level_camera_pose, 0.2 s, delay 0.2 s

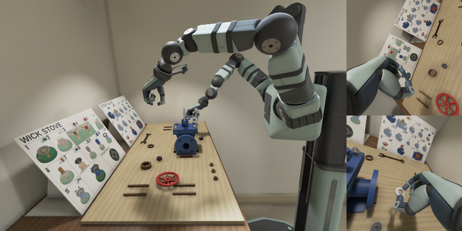R 91 294 1015, -22 93 -30, -81 0 59, 9, tips 15 23 91, 15 53 92, 5 37 56, -8 35 50. L -75 119 639, 1 100 0, 87 -1 -50, 11, tips 14 -22 91, 14 -57 92, 5 -36 62, -8 -34 55. Base. Camera 417, -2 24 97, 100 6 0
R523573504478593470419500559009t500500500i500500500m500500500r500500500 L481530410501600500587499450011t500500500i500500500m500500500r500500500 B500500500

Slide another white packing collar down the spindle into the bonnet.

R517560491493593464402500519006t500502499i500497499 Lt500501500
